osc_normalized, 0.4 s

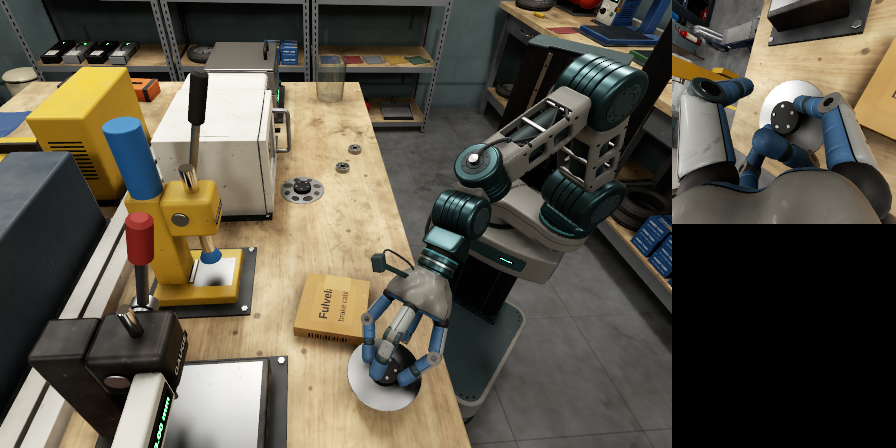R 638 49 70, 75 8 -66, -66 -7 -75, 21, tips 0 -64 158, 30 0 161, 0 -24 99, -31 0 161. Camera 925 160 631, -57 -46 -68, -65 76 3

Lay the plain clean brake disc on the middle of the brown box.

[-0.028, -0.088, 0.017, 0.006, -0.007, -0.028, 0.73, 0.000, 0.000, 0.000, 0.000, 0.000, 0.000, 0.000, 0.000, 0.000, 0.000, 0.000, 0.000]
